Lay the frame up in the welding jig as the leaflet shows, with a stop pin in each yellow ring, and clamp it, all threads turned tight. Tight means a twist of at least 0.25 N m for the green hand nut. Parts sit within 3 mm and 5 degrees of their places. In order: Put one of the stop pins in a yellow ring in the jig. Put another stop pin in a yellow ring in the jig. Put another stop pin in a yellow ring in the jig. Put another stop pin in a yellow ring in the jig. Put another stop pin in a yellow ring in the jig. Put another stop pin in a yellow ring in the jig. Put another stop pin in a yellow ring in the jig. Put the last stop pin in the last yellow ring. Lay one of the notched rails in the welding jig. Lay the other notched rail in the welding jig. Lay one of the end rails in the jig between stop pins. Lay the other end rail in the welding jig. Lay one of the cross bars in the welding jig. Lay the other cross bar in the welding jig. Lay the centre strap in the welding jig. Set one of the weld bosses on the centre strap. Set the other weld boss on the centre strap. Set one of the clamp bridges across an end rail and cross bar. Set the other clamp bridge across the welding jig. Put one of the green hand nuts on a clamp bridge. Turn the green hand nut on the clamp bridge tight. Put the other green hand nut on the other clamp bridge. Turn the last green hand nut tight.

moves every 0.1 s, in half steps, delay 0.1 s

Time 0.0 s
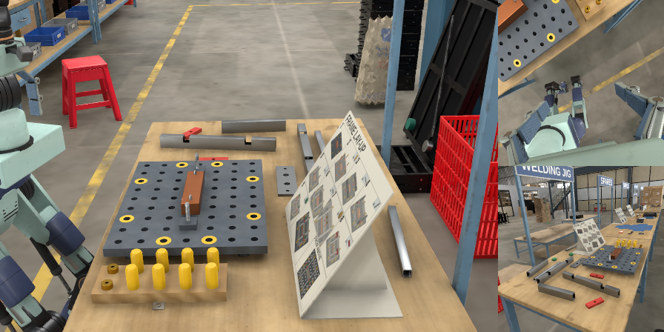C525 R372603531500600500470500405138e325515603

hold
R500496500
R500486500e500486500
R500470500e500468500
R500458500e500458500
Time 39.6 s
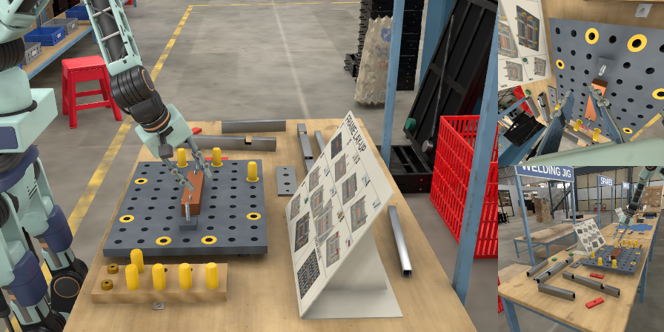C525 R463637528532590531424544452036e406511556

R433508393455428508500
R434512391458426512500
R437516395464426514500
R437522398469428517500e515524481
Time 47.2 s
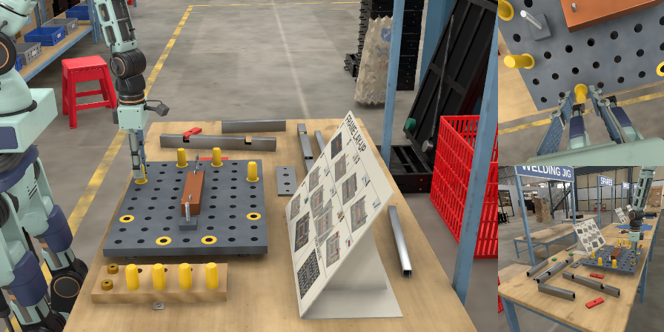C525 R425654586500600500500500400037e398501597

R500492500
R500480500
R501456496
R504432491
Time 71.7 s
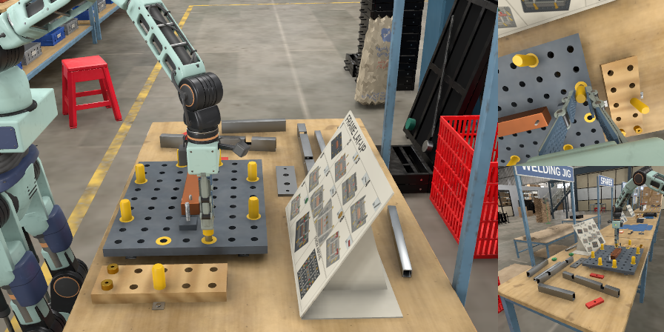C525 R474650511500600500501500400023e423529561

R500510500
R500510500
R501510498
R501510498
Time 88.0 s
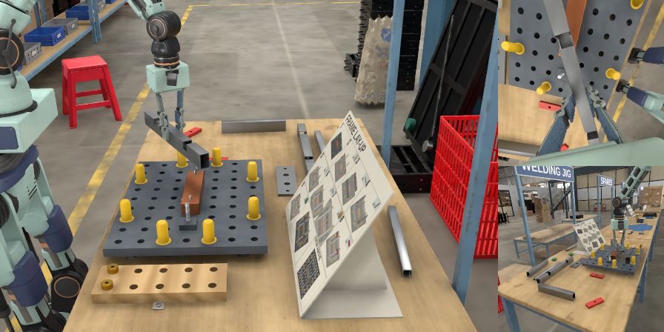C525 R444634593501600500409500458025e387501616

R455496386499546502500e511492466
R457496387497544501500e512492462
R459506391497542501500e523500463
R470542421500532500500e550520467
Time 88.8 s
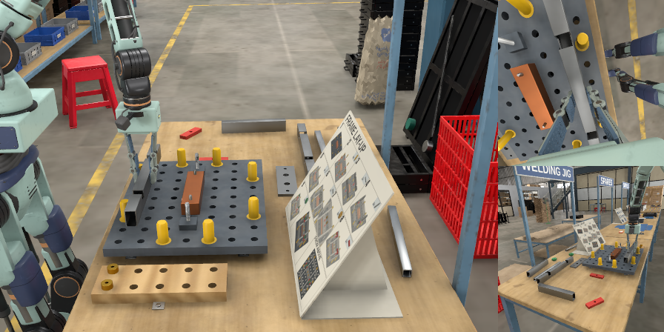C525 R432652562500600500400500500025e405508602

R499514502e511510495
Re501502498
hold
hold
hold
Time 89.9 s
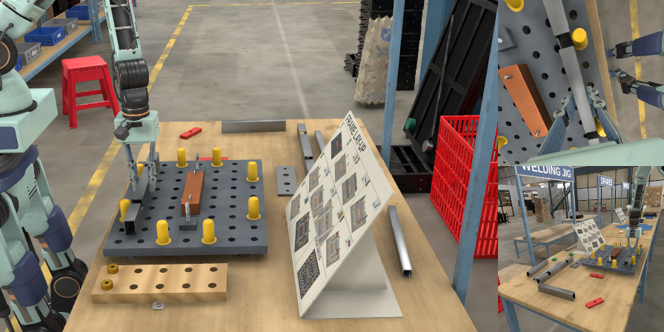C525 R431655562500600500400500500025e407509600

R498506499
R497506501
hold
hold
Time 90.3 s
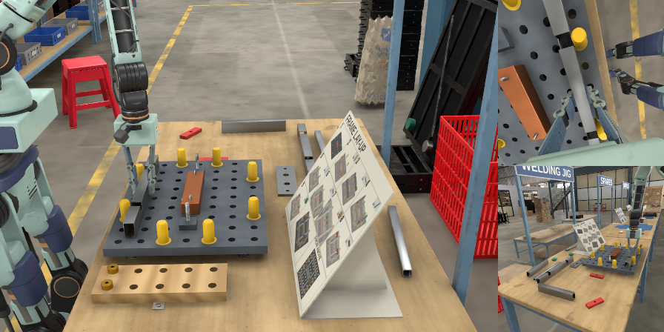C525 R431656562500600500400500499026e408510599

R500496500500500500500
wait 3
R500500500500500500513
hold
hold
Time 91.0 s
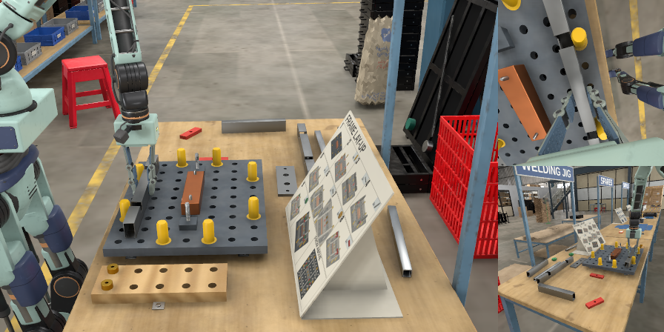C525 R431656562500600500400500500030e408510599

hold
hold
R497494501
R497484501500500500507
R499464502
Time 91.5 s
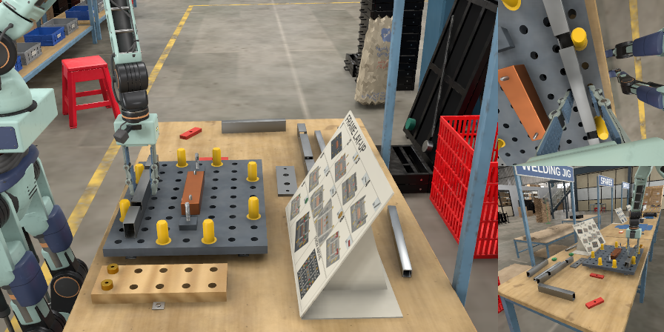C525 R431655562500600500400500500039e407509600

R500446500
R500432500
R500428500502500501500
R500438500
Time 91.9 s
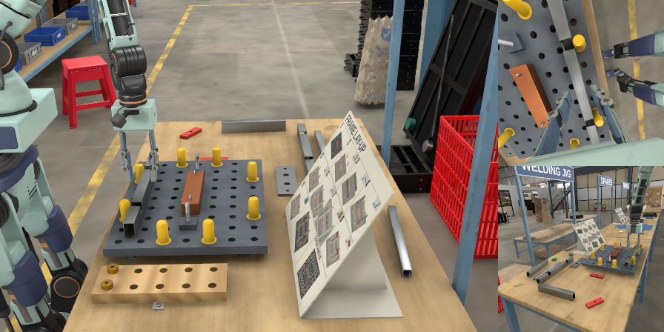C525 R431643562500600500400500499046e396501603

R500456500
R500474500
R500488500
R501496498
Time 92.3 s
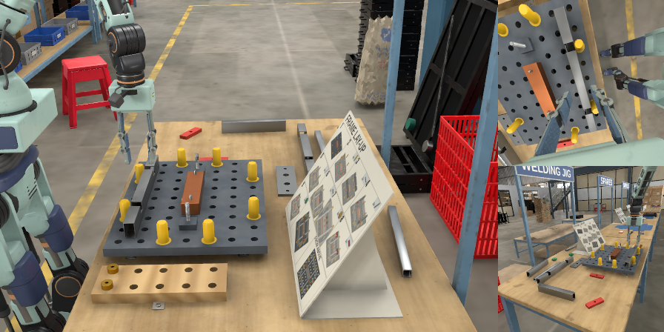C525 R430634562500600501400500499046e390498603

hold
hold
hold
B501501500
B505505500
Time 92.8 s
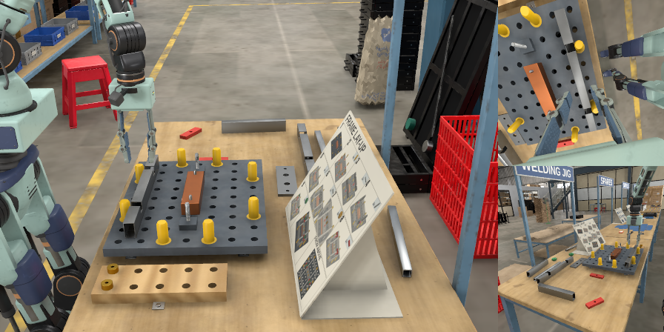C525 R431634562500600501400500500046e391498603

B512511500
B519518500
B525524500
B529528500
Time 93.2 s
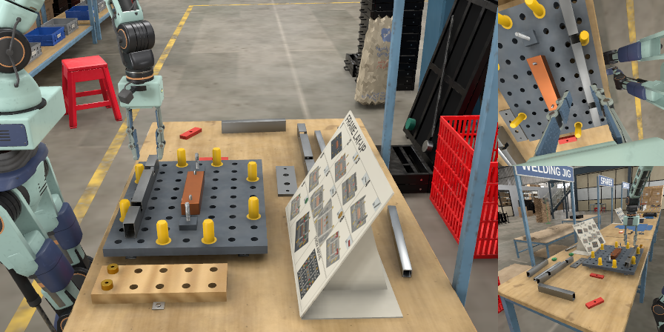C525 R438634569500600501400500500046e398498610

B533531500
B535534500
R502500501 B536535500
B536534500
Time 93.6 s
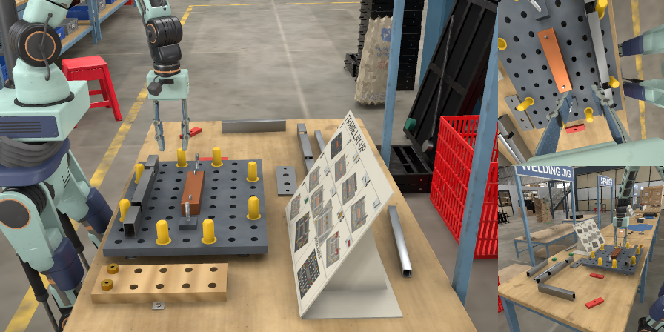C525 R451634582500600501400500500046e409498621

B535533500
B532531500
B527527500
B523522500
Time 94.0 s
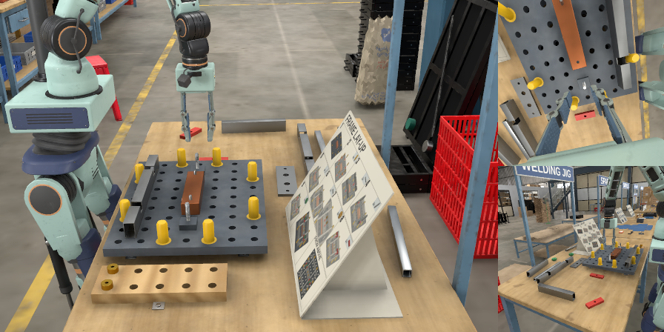C525 R467634598500600501400500500046e427498639

B517516500
B511511500
B505505500
hold
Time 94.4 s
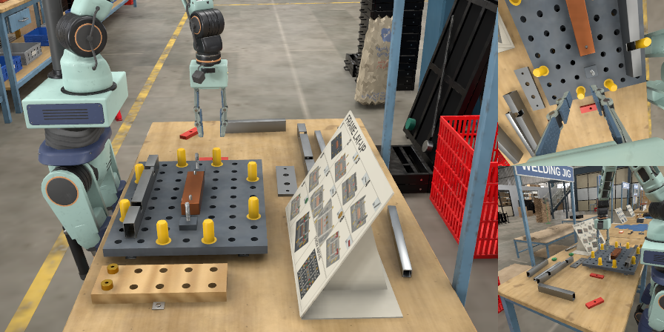C525 R473634603500600501400500500046e432498644

hold
hold
hold
R503490502
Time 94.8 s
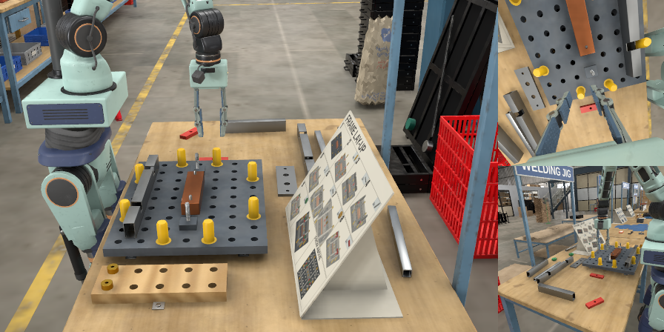C525 R472634603500600501400500499046e432498644

R511480508
R536476522
R562478541
R584486554
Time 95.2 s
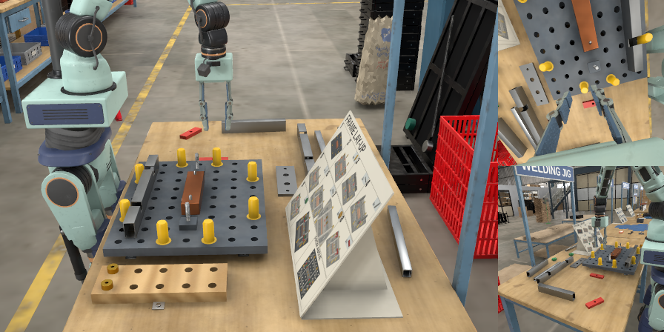C525 R480629607500600501400500500046e431498648

R599490564
R604494567
R604496567
R604500567499502497500e540554540
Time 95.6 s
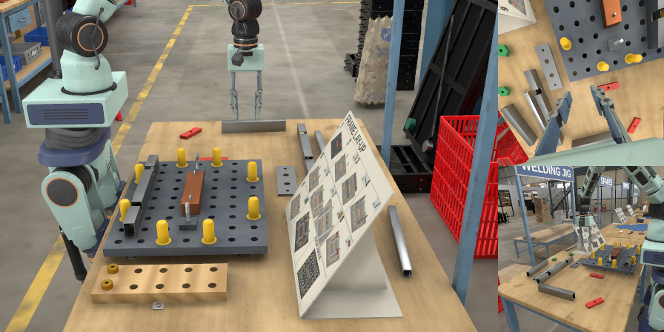C525 R502627622499600500400499499046e439507656

R602506566
R601514568
R600522562
R597538560
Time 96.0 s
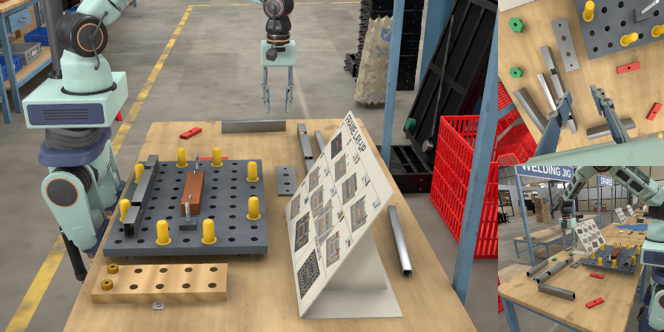C525 R521629635499600499400499500046e447517662

R589558557
R571580545
R550590530
R529584515
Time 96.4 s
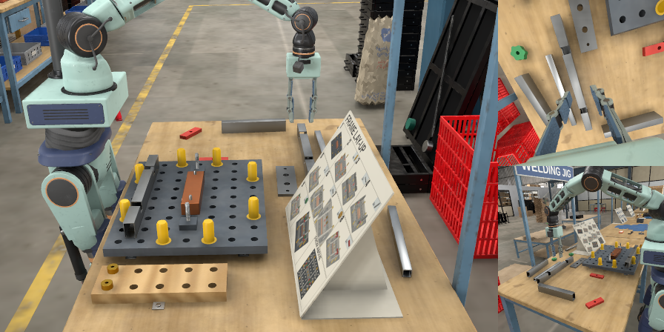C525 R539646647499600499400499500046e461540663

R513566506
R504540498e505524506
R501520498499500497500e502514508
hold
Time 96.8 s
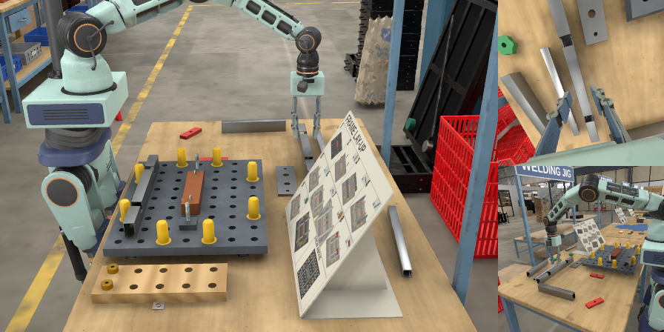C525 R541656648500600500400500500046e464546663

hold
hold
hold
R500510493
R500520486
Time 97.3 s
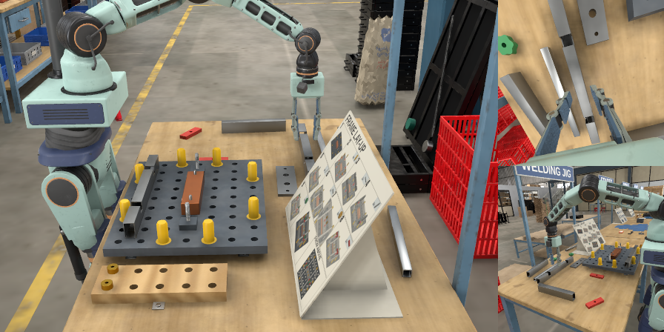C525 R541656648501600499400501500046e464547664

R499538487
R501546496
R501538498
R501520498500500500468
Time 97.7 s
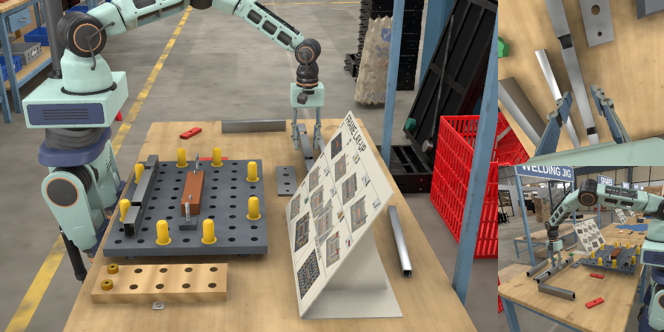C525 R541664646500600499400500500046e466551662

hold
R500502500
hold
hold
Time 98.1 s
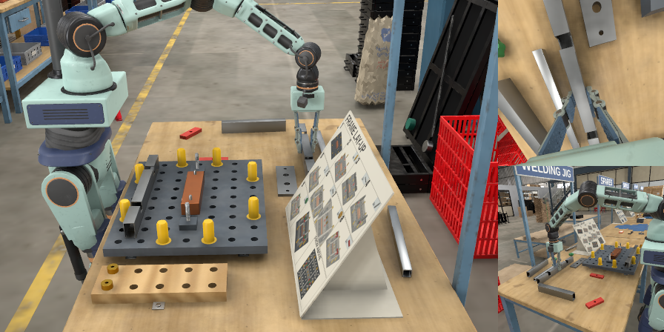C525 R541666646500600499400500500026e466552662

hold
R500498500
R500488500
R500472500
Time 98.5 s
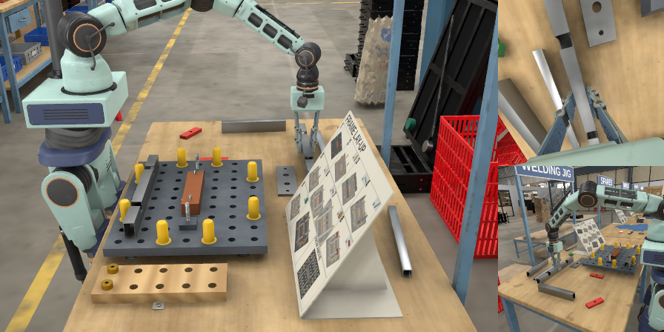C525 R541666646500600499400500500025e466552662

R500440500
R499412497
R497386493
R491380484e474436499
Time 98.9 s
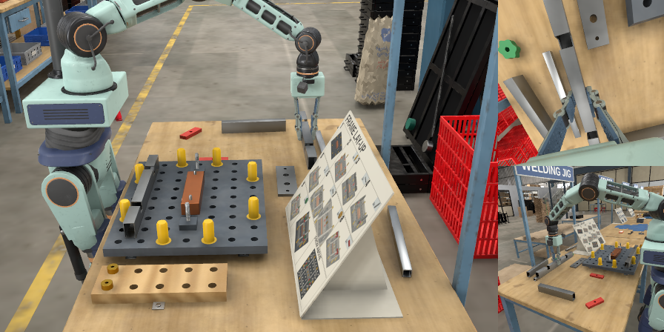C525 R541649645500600499400500500025e462541662

R476402461
R458436434
R446468409
R439486395
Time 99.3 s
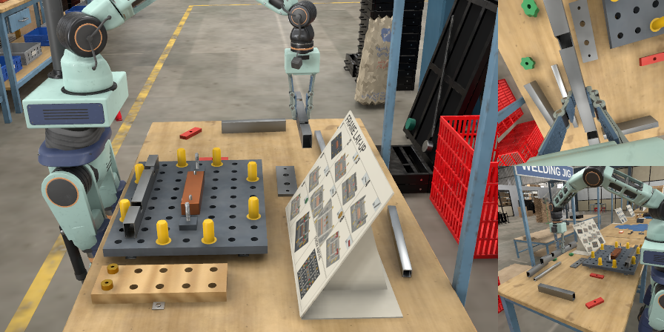C525 R533634632501600500400501500025e457528659

R436496392
R435496394
R435496397e496474463
R437496395
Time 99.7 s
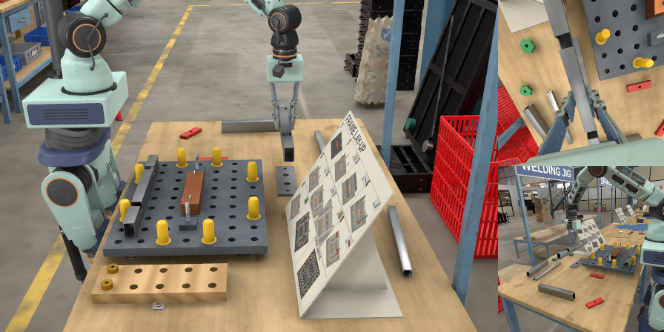C525 R521635611501600500400501500025e455521652

R436496392
R437494395
R435494394
R437496395499500502500
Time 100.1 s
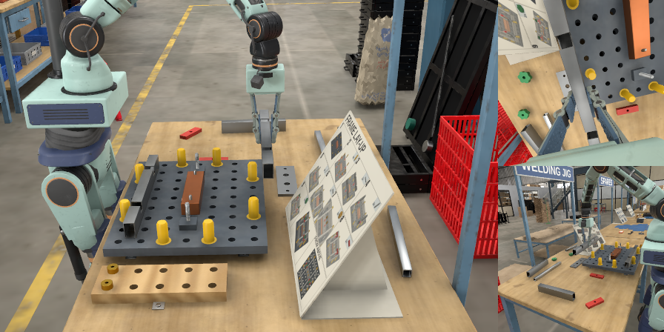C525 R507634588501600500400501500025e455515641

R437496395
R440502400e506500446
R455538428
R471578458
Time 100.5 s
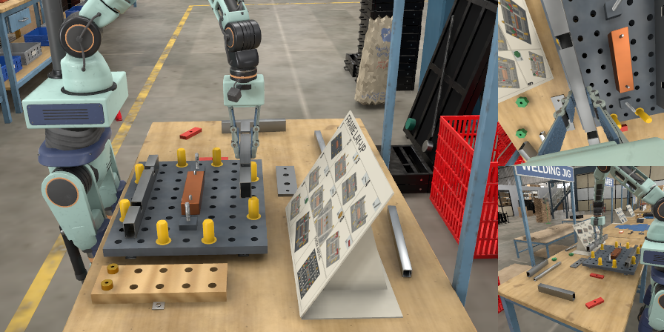C525 R494636566500600500400500500025e455513627

R488582482
R496562495
R502534501
R502514501
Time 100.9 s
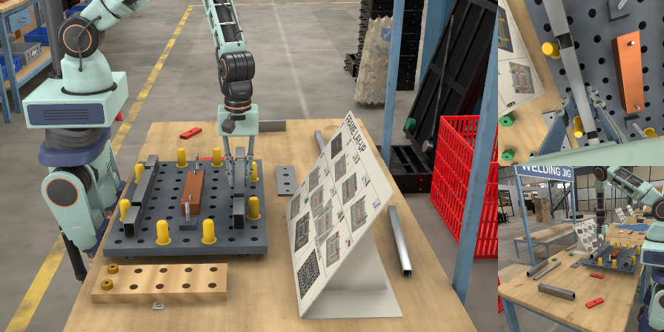C525 R491653562499600500400499500025e463522619

hold
hold
R499496502
R499496502
hold
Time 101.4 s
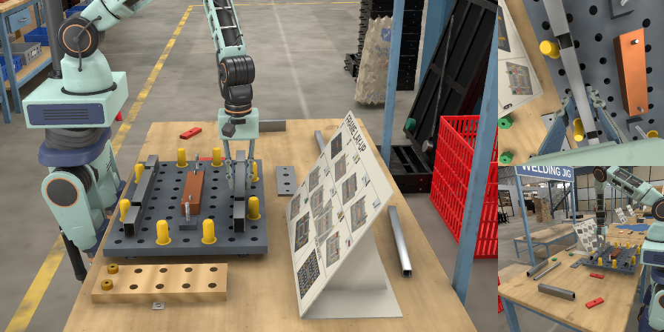C525 R491654562500600500400500500025e463523619

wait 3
R503498499
R507500500
R509502501
R510502502498498499500
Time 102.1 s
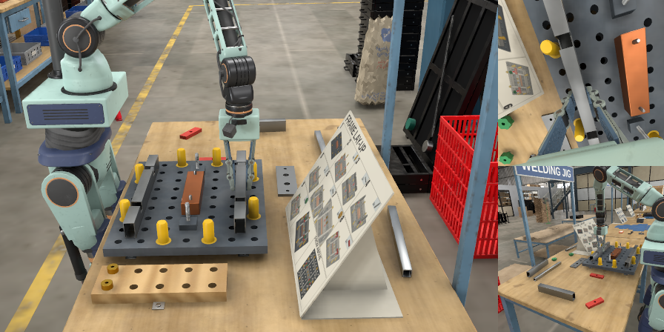C525 R492655562499600500400499500025e464524619

R508504503
R503506502
R502506501
hold
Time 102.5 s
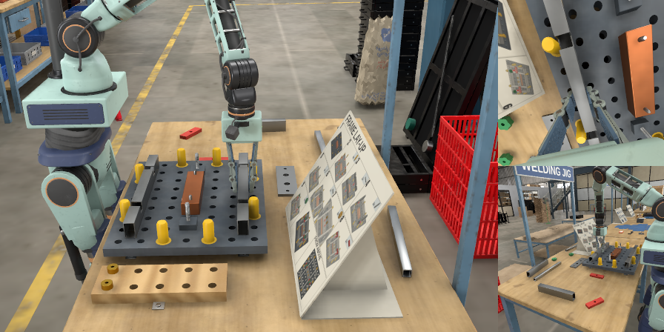C525 R493656563500600499400500499026e464525619

hold
R500496500500500500500
hold
hold
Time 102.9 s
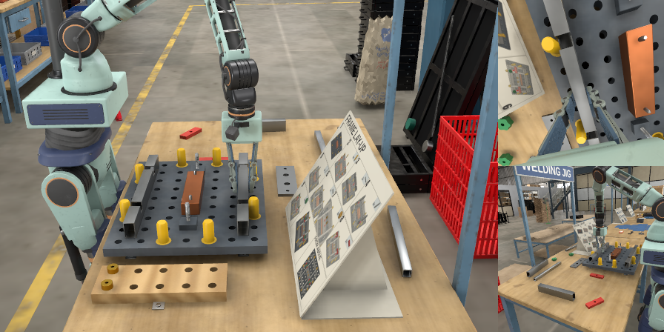C525 R493656563500600499400500499025e464525619

hold
R500500500500500500513
hold
hold
hold
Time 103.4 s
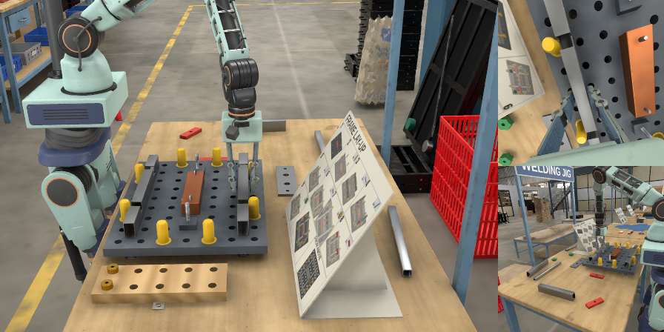C525 R493656562500600499400500499037e464525619

R500500500
R500492500
R500480500500500500506
R503454502
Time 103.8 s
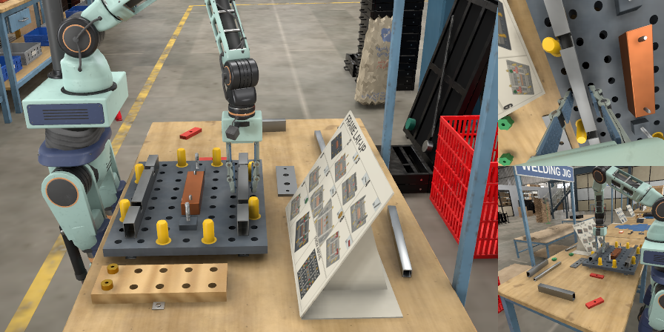C525 R493655562500600499400500499039e464524619

R509432511
R531434539499498497500
R554452569501496496500
R570476588502496494500
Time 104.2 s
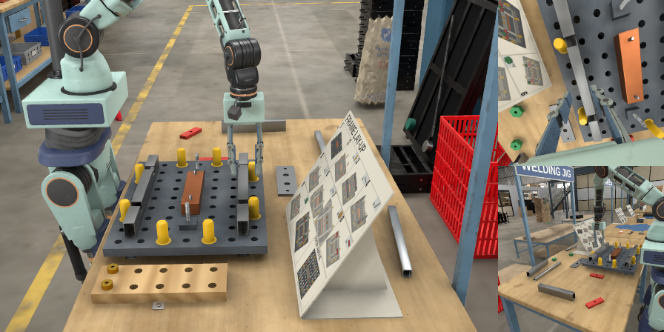C525 R498642568502600499400502498045e458516627

R574494590502496494500
R576500594500496493500e504514554
R574500593500496493500e504518554
R576500597500496493500
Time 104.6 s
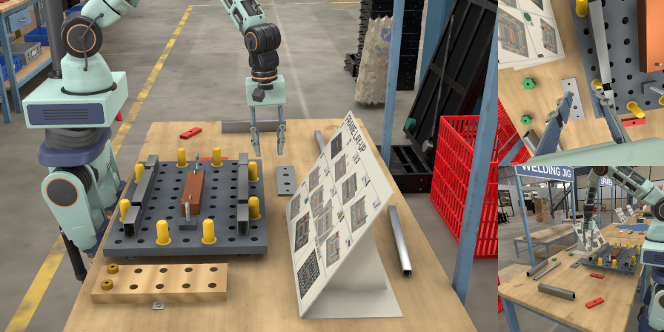C525 R514640588506600500400506495045e458519639

R574500590502498494500
R576500594503496492500
R576500594501496491500
R574500593501496491500
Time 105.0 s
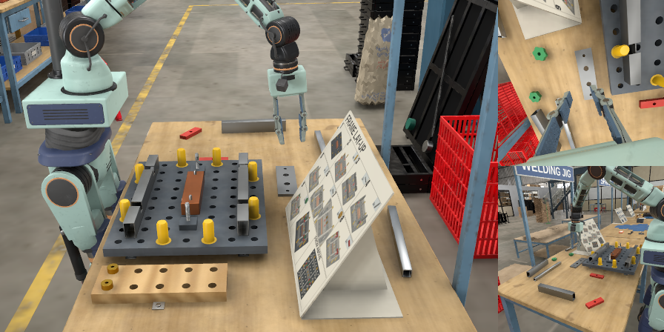C525 R531640609511599501401511493045e459524648

R576500594501496491500
R575500591500496493500
R573500592500496493500e512546535
R576500594501496491500
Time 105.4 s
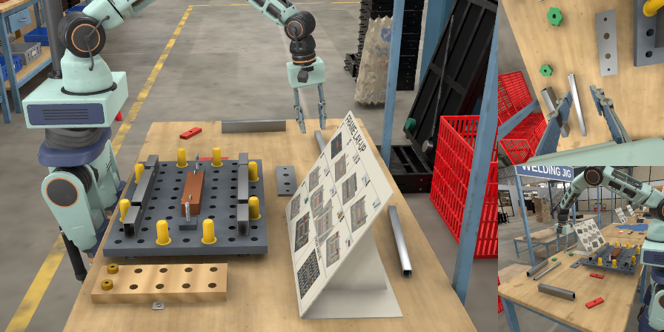C525 R547640630516599501402516490045e462533655

R576500594501496491500
R577502592501496491500
R574508590501496491500
R565532579
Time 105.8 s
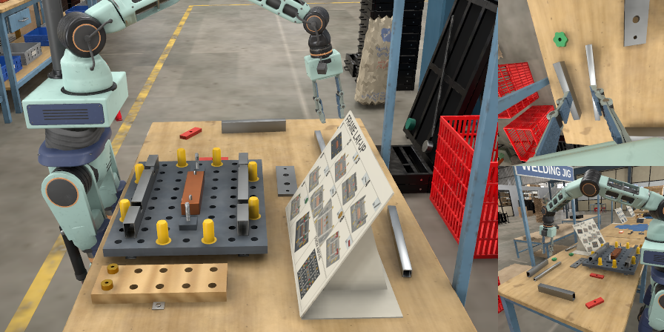C525 R563640650521598501403521487045e466547658

R553554564502498494500
R533564537
R514556515
R504536501502500497500
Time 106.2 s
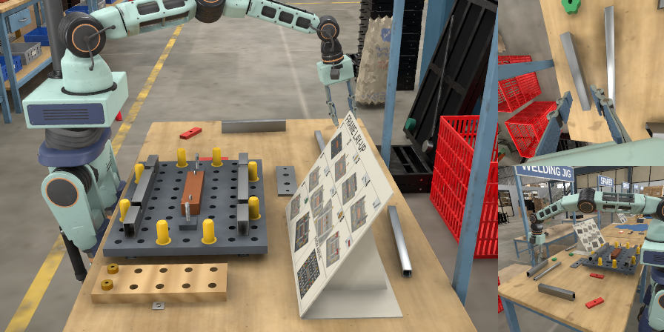C525 R572652663523597502404523486045e471563656

R502518497
hold
hold
hold
